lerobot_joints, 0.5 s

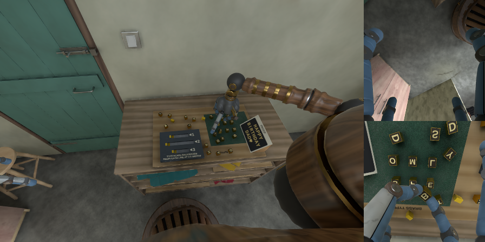R joints 76 75 -107 112 68 -81 3, 563 -416 95, 1 -1 -100, 79 61 0, 18, tips 0 -18 179, 130 0 170, 0 19 179, -130 0 170. L joints -72 -66 103 133 80 -115 110, 365 554 300, 0 0 -100, 0 -100 0, 195, tips 0 110 179, 110 0 179, 0 -110 179, -110 0 179. Torso joints 413. Base. Head -16 55. Camera 103 -20 847, 55 -16 -82, -28 -96 0
{"right_j1.pos": 75.8, "right_j2.pos": 74.6, "right_j3.pos": -106.9, "right_j4.pos": 112.1, "right_j5.pos": 68.3, "right_j6.pos": -80.6, "right_j7.pos": 2.8, "right_grip.pos": 9, "right_thumb_x.pos": 0.0, "right_thumb_y.pos": -18.2, "right_thumb_z.pos": 179.5, "right_index_x.pos": 129.6, "right_index_y.pos": 0.0, "right_index_z.pos": 169.8, "right_middle_x.pos": -0.2, "right_middle_y.pos": 19.4, "right_middle_z.pos": 179.4, "right_ring_x.pos": -129.6, "right_ring_y.pos": 0.0, "right_ring_z.pos": 169.8, "left_j1.pos": -72.4, "left_j2.pos": -65.9, "left_j3.pos": 102.5, "left_j4.pos": 132.7, "left_j5.pos": 79.5, "left_j6.pos": -115.0, "left_j7.pos": 110.1, "left_grip.pos": 100, "left_thumb_x.pos": 0.0, "left_thumb_y.pos": 109.8, "left_thumb_z.pos": 178.8, "left_index_x.pos": 109.8, "left_index_y.pos": 0.0, "left_index_z.pos": 178.8, "left_middle_x.pos": 0.0, "left_middle_y.pos": -109.8, "left_middle_z.pos": 178.8, "left_ring_x.pos": -109.8, "left_ring_y.pos": 0.0, "left_ring_z.pos": 178.8, "t1.pos": 413.0, "forward.pos": 0.0, "left.pos": 0.0, "turn_left.pos": 0.0, "pan.pos": -16.2, "tilt.pos": 55.0}

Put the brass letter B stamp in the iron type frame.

{"right_j1.pos": 71.3, "right_j2.pos": 68.7, "right_j3.pos": -107.1, "right_j4.pos": 121.2, "right_j5.pos": 62.7, "right_j6.pos": -87.5, "right_j7.pos": 36.6, "right_grip.pos": 2, "right_thumb_x.pos": 0.0, "right_thumb_y.pos": -13.5, "right_thumb_z.pos": 177.2, "right_index_x.pos": 129.4, "right_index_y.pos": 0.0, "right_index_z.pos": 169.9, "right_middle_x.pos": 0.0, "right_middle_y.pos": 12.8, "right_middle_z.pos": 176.2, "right_ring_x.pos": -129.4, "right_ring_y.pos": 0.0, "right_ring_z.pos": 169.9, "left_j1.pos": -72.4, "left_j2.pos": -65.9, "left_j3.pos": 102.5, "left_j4.pos": 132.7, "left_j5.pos": 79.5, "left_j6.pos": -114.9, "left_j7.pos": 110.1, "left_grip.pos": 100, "left_thumb_x.pos": 0.0, "left_thumb_y.pos": 109.8, "left_thumb_z.pos": 178.8, "left_index_x.pos": 109.8, "left_index_y.pos": 0.0, "left_index_z.pos": 178.8, "left_middle_x.pos": 0.0, "left_middle_y.pos": -109.8, "left_middle_z.pos": 178.8, "left_ring_x.pos": -109.8, "left_ring_y.pos": 0.0, "left_ring_z.pos": 178.8, "t1.pos": 413.1, "forward.pos": 0.0, "left.pos": 0.0, "turn_left.pos": 0.0, "pan.pos": -16.0, "tilt.pos": 55.0}
